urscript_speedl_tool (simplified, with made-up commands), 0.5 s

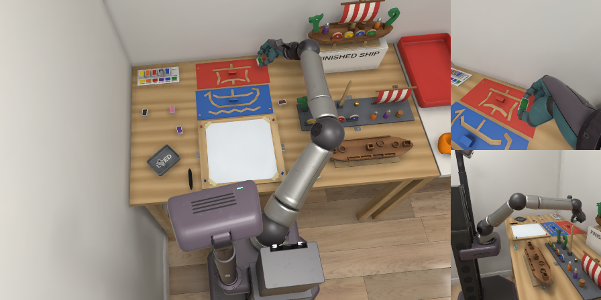R 102 1183 945, -59 80 -11, -18 0 98, 14, tips 15 27 124, 16 67 125, 7 44 63, -10 41 57, -22 41 52. Base. Camera 1283, -3 91 42, 100 3 0

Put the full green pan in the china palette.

speedl(in_tool([0.158, 0.052, 0.155, -0.03, 0.08, 0.04]), a=5)
rq_move(255)
set_thumb([0.000, 0.000, 0.000])
set_index([0.000, 0.000, 0.000])
set_middle([0.000, 0.000, 0.000])
set_ring([0.001, 0.003, -0.002])
set_little([-0.001, 0.002, -0.002])
set_base([0.000, 0.000, 0.000])
